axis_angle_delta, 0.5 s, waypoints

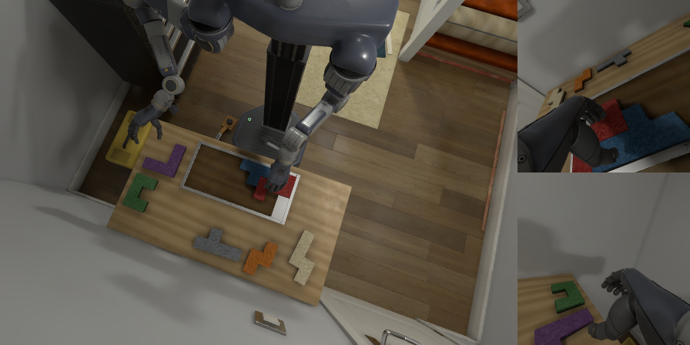R 414 -406 972, 60 3 -80, 57 -72 40, 68, tips 15 5 124, 21 88 126, 4 88 125, -12 88 122, -28 89 109. L 383 96 881, 4 -17 -98, -100 -8 -3, 60, tips 15 -9 124, 21 -84 126, 4 -84 125, -13 -85 122, -28 -87 109. Base. Camera 584 113 1956, -19 -6 -98, -34 94 1

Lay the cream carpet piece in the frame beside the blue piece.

right position: 0.0 0.0 0.0; gripper: 6.8; thumb: 0.0 0.0 0.0; index: 0.0 0.0 0.0; middle: 0.0 0.0 0.0; ring: 0.0 0.0 0.0; little: 0.0 0.1 0.0
left position: 6.5 6.4 2.0; rotation: -0.48 -0.54 0.69 32.4; gripper: 6.8; thumb: 0.0 0.4 0.0; index: 0.0 -0.4 0.0; middle: 0.1 -0.4 0.0; ring: 0.0 -0.4 0.0; little: 0.0 -0.3 0.0
base: 0.0 0.0 0.0
